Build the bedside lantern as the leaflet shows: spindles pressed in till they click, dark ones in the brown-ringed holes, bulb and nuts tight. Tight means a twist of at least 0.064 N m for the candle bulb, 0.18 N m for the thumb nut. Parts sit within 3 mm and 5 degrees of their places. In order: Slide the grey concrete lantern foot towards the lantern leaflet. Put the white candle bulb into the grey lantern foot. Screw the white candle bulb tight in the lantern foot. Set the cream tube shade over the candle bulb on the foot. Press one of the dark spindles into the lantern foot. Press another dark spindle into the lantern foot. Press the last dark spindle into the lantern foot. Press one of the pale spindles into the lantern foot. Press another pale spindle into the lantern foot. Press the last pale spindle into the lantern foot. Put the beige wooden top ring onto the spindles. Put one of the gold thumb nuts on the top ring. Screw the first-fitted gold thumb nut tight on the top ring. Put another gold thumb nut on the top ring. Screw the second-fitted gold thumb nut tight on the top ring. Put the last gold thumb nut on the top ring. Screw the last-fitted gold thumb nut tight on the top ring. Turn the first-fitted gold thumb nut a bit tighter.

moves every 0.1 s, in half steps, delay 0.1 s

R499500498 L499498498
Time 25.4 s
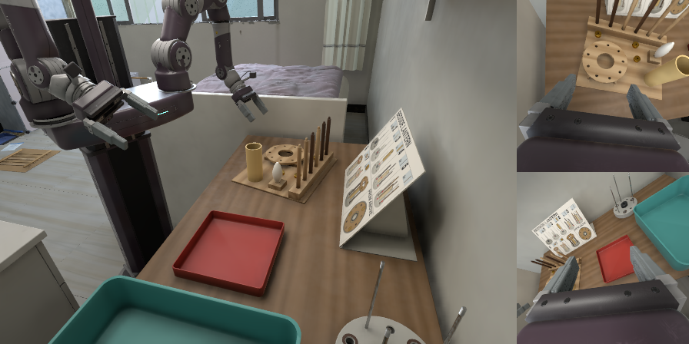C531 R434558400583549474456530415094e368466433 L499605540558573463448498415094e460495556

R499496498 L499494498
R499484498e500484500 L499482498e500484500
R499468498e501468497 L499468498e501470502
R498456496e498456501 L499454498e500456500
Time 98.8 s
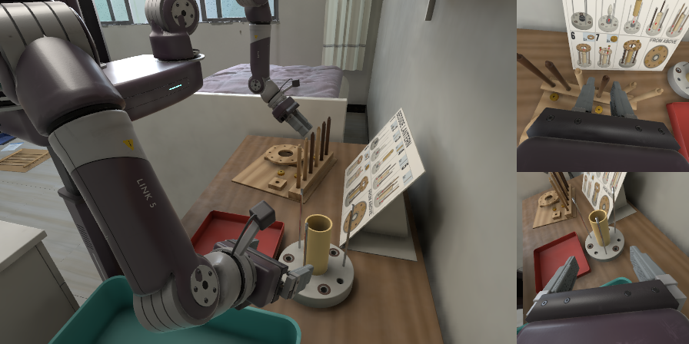C531 R505592335547557567581500442094e444508328 L540599481568564465454500411031e496493499

hold
hold
L514514487500500500495
L528530476
L529530477
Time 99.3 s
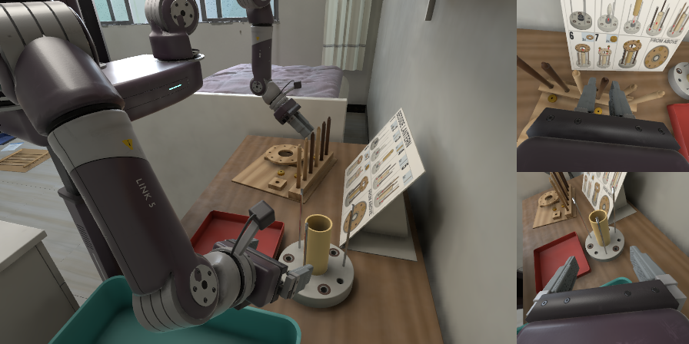C531 R505592335548557567581500442094e444508328 L542601479568564465454500411026e497494498

L519520484
L507508492499500498500
hold
L498498501
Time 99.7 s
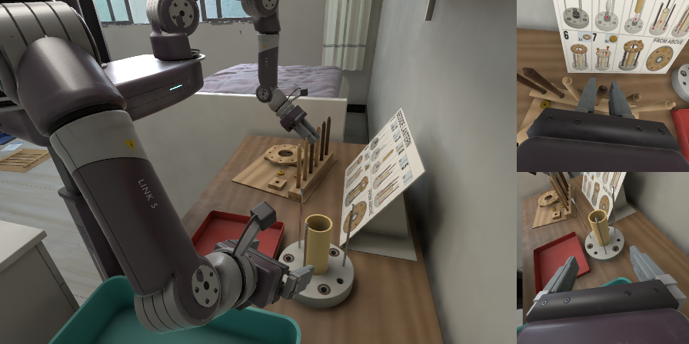C531 R505592335547557567581500442094e444508328 L546605477568564465454500411026e501499495

L498498501500500500474
hold
hold
hold
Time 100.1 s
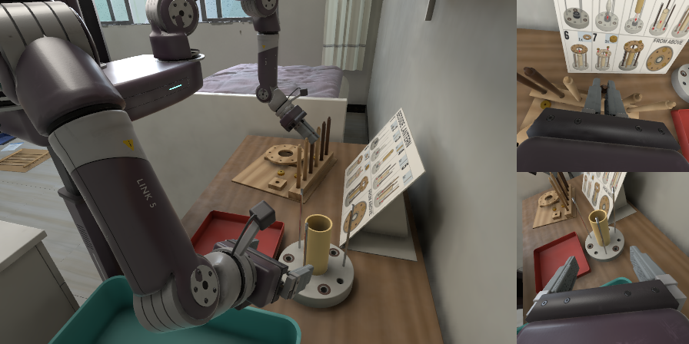C531 R505592335547557567581500442094e444508328 L546605477568564464454500411013e501500495

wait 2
L497480499
L497460499
L497444499
L500434496
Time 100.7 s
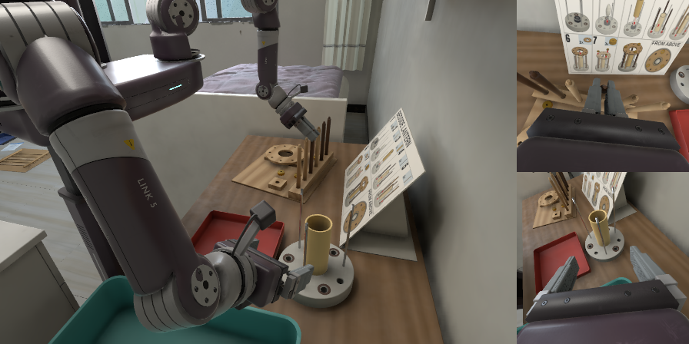C531 R505592335547557567581500442094e444508328 L546601477568564465454500411013e501496494

L505430473500506500500
L509432445500514500500
L513432425497520499500
L513430414497522499500
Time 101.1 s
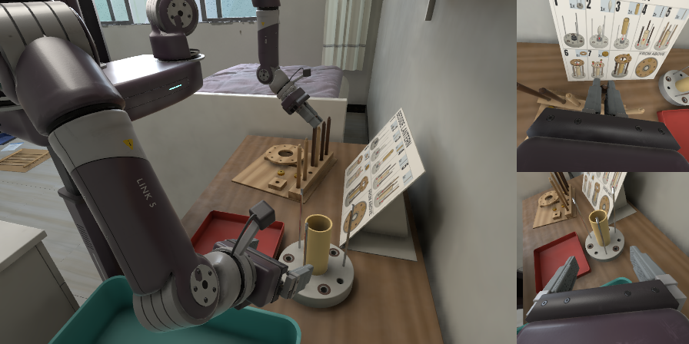C531 R505592335548557567581500442094e444508328 L547587471567564462451500413013e500482489

L511432411500524500500
L510434409500524500500
L508434405497524499500
L506436404497526499500
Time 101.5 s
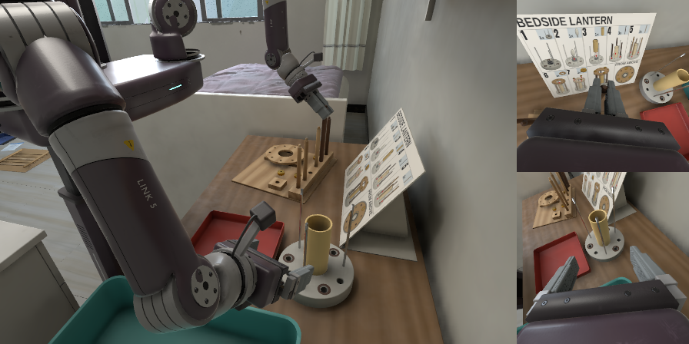C531 R505592335547557567581500442094e444508328 L550573453560565453438500422013e501469476

L503438403497526499500
L500442402498526501500
L495446401500526500500
L492448400499526498500
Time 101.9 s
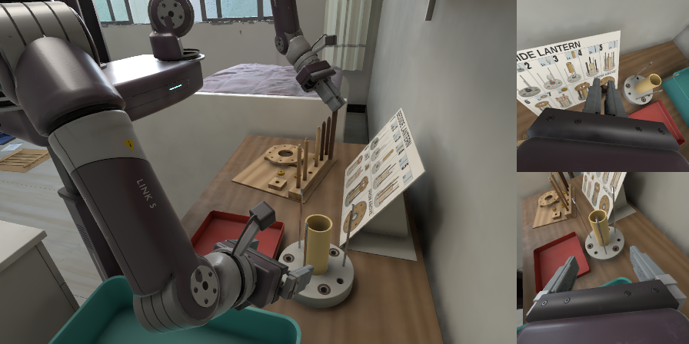C531 R505592335547557567581500442094e444508328 L551561432550564442425500434013e499459463

L484452397497526499500
L479458395498526501500
L473466396500526500500
L468470396498528501500
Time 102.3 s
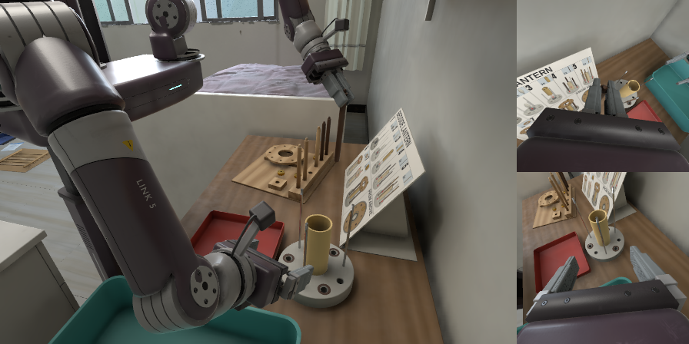C531 R505592335548557567581500442094e444508328 L549551411539565434414500449013e496452452

L462476396498528501500
L457484396497526499500
L453490396497526499500
L449496398500528500500
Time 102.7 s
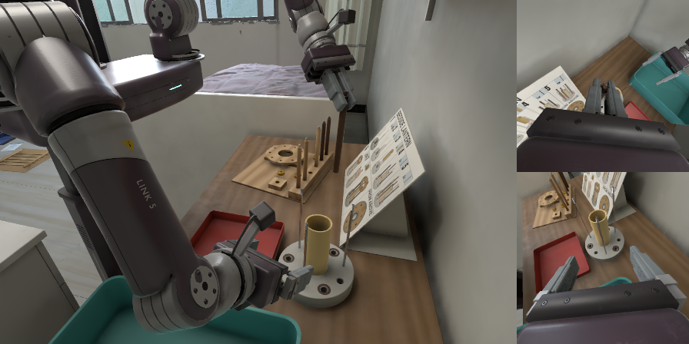C531 R505592335548557567581500442094e444508328 L541547389526564428406500466013e493450441

L448502401500526500500
L450508400498524501500
L463522403498522501500
L476540412497518499500
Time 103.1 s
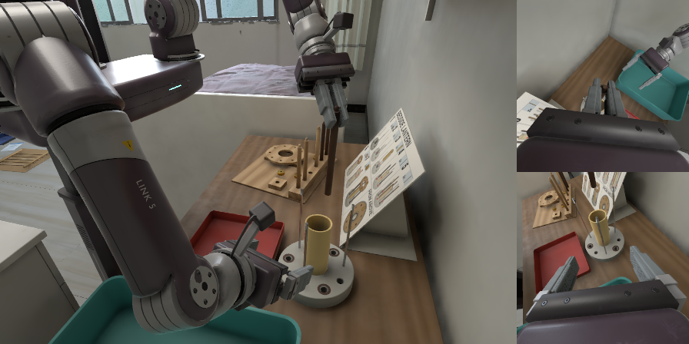C531 R505592335548557567581500442094e444508328 L531547367512565425401499484013e492452430

L490566436497512499500
L500590462
L505604482
L506606493
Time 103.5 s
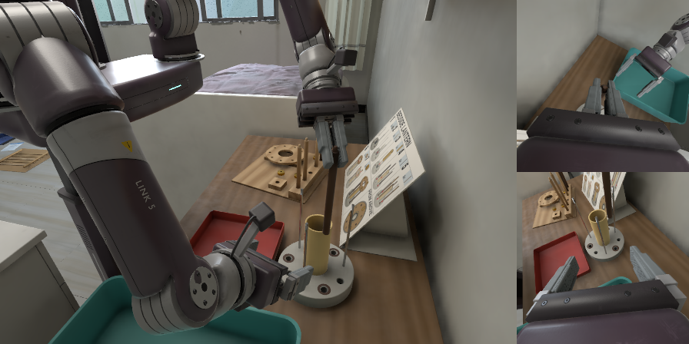C531 R505592335548557567581500442094e444508328 L529561352504564423400499494013e497465419

L502602499
L501596502
L499580503502498499500
L499564503
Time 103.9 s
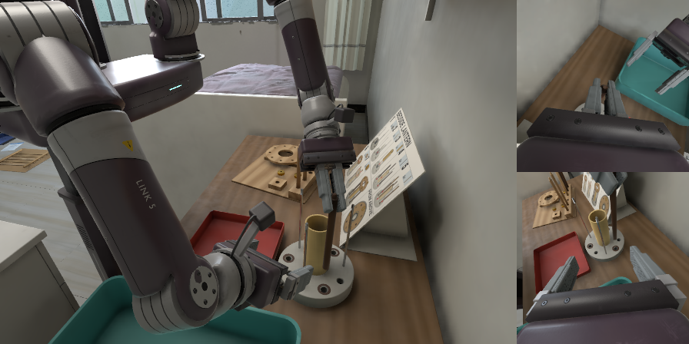C531 R505592335548557567581500442094e444508328 L530583351504564423400499494013e503484414

L497552504
L497544504
L497526504
hold
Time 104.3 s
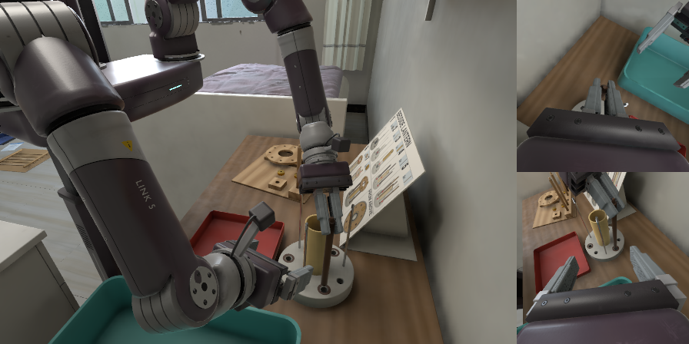C531 R505592335548557567581500442094e444508328 L530595351505564424400499493013e504495413

hold
L498498501
L498500501
L499504503497500499500
L499508503
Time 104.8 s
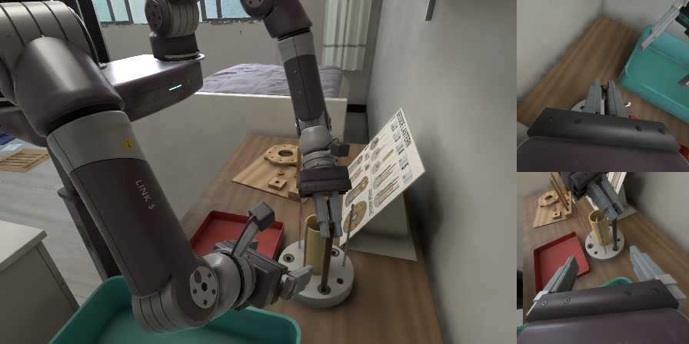C531 R505592335548557567581500442094e444508328 L530596351505565424400500493013e504496413

L499510503
L498510501
L498512501
L498514501
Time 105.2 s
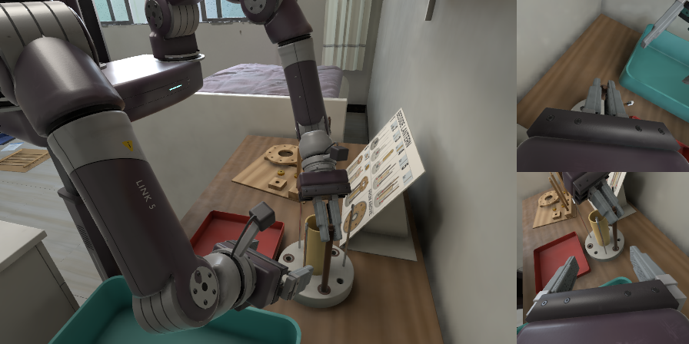C531 R505592335548557567581500442094e444508328 L530598351505564423400500493013e504498413

hold
hold
L497498504
hold
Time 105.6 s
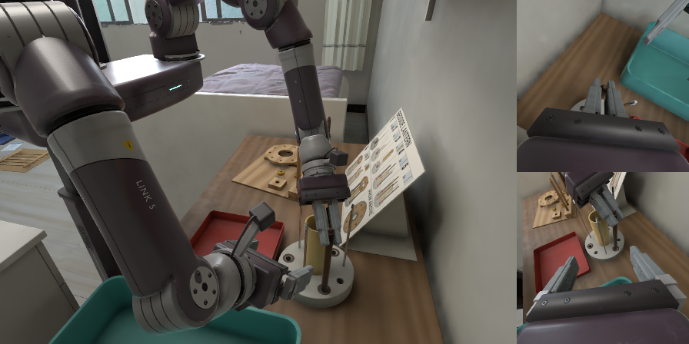C531 R505592335548557567581500442094e444508328 L530600351506564423400500493013e505500412

L499500503
L498508501
L498516501
L499520503
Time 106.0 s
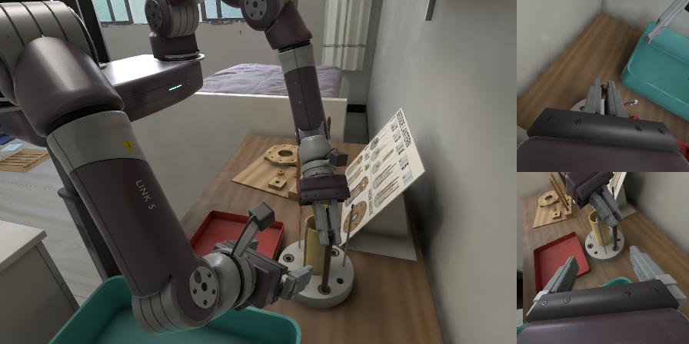C531 R505592335548557567581500442094e444508328 L530601351505564423400500493013e505501412

L497524504
hold
hold
hold
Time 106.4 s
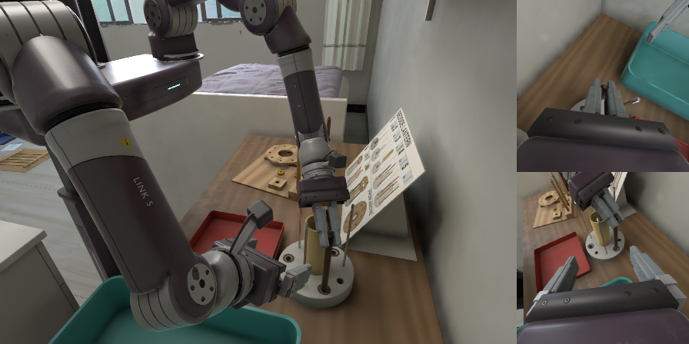C531 R505592336548557567581500442094e444508328 L530602351506562422400500493013e505503413

hold
L496510502
L496498500
L497496499
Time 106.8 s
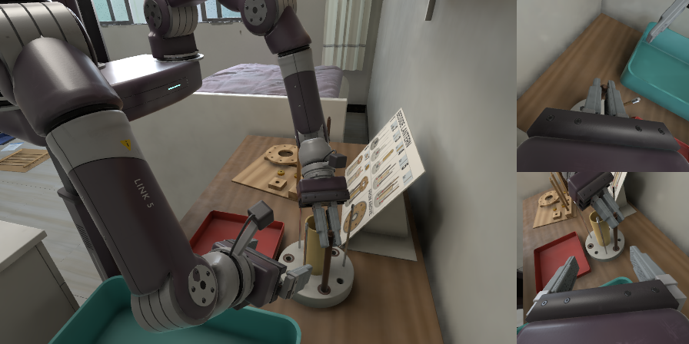C531 R505592335548557567581500442094e444508328 L530602351506562422400500493013e505503413

hold
L496494502
hold
hold
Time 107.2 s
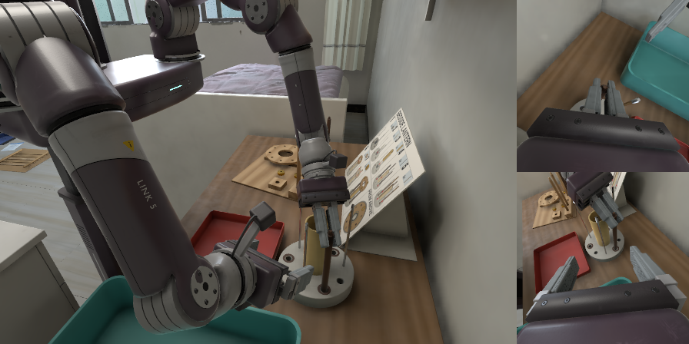C531 R505592335548557567581500442094e444508328 L530602351506563423400500492013e505502413

L497496499
L497498499502500499514
hold
hold
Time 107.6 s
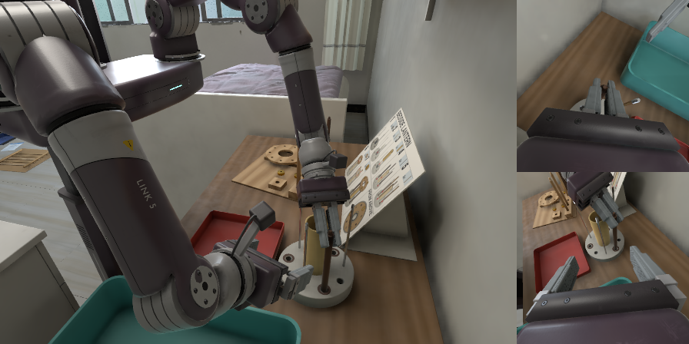C531 R505592335548557567581500442094e444508328 L530602351506563423400500492018e505502413

hold
hold
hold
hold
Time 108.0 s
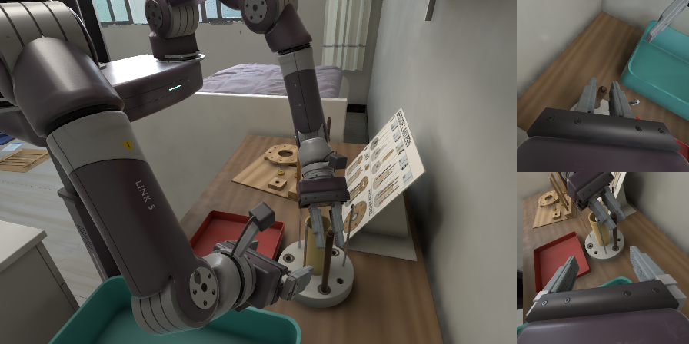C531 R505592335548557567581500442094e444508328 L530602350506564423400500492027e505502412

L497498504
L498498505
hold
hold
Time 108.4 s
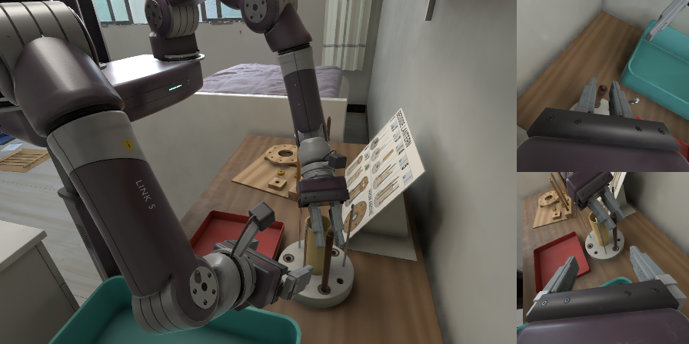C531 R505592335548557567581500442094e444508328 L530602351506564423400500492027e505502413

hold
L500472529498496501500
L502448556500492500505
L507444581500490500500
L510454595500488500500
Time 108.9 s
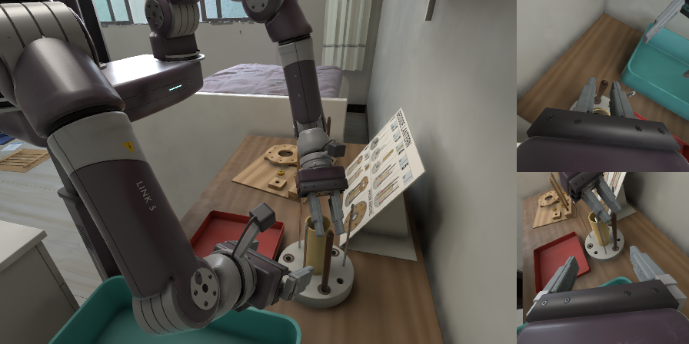C531 R505592335547557567582500442094e444508328 L531597357508564423401500489032e505496416

L510464601500484500500
L511470603501482502500
L510472606501480502500
L511474608500478500500
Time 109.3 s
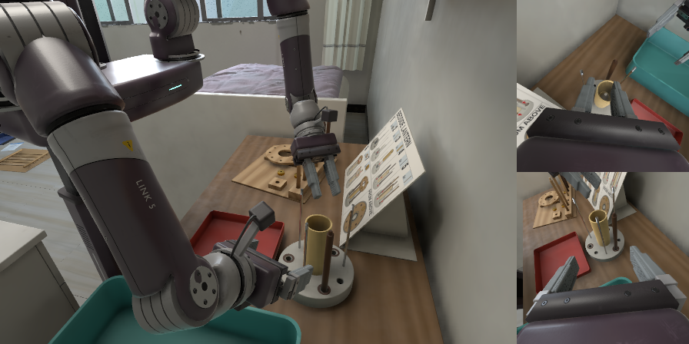C531 R505592335547557567582500442094e444508328 L533588377517563425402500478032e507485429

L511476608500476500500
L511478608501476502500
L511476608500474500500
L512478609500474500500
